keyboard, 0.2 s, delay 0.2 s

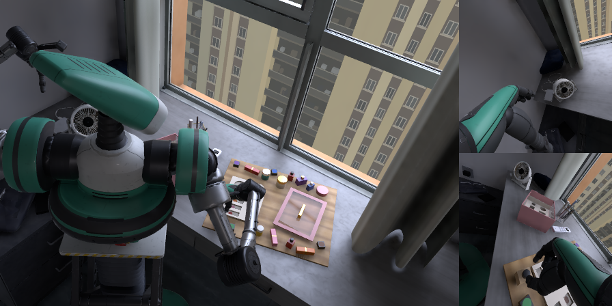R 112 1150 959, -17 98 -9, -45 0 89, 18, tips 15 24 124, 15 69 126, 6 44 75, -10 40 66, -21 39 59. L -529 777 1141, 0 100 0, 21 0 -98, 96, tips 15 12 123, 21 -106 124, 4 -106 125, -13 -107 122, -28 -104 102. Base. Camera 2046, 8 67 74, 99 -13 0

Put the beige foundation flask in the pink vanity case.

R> x1
